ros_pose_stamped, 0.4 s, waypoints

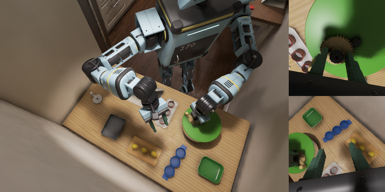R 466 -370 348, 55 9 -83, 16 -99 -1, 50. L 450 -141 154, 0 0 -100, 100 6 0, 37. Base. Camera 617 -449 1047, -41 8 -91, 34 94 -7
right_pose: {position: {x: 0.4661, y: -0.3703, z: 0.3484}, orientation: {x: -0.954, y: -0.077, z: -0.289, w: 0.026}}
right_gripper: {position: 0.0496}
left_pose: {position: {x: 0.4503, y: -0.1408, z: 0.1543}, orientation: {x: 0.687, y: 0.727, z: 0.000, w: 0.001}}
left_gripper: {position: 0.0366}
base: {forward: 0.0000, left: 0.0000, turn_left: 0.000}

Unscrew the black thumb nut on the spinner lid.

right_pose: {position: {x: 0.4661, y: -0.3703, z: 0.3481}, orientation: {x: -0.954, y: -0.077, z: -0.289, w: 0.026}}
left_pose: {position: {x: 0.4503, y: -0.1407, z: 0.1543}, orientation: {x: 0.868, y: 0.497, z: 0.000, w: 0.001}}
base: {forward: -0.0002, left: 0.0001, turn_left: 0.000}
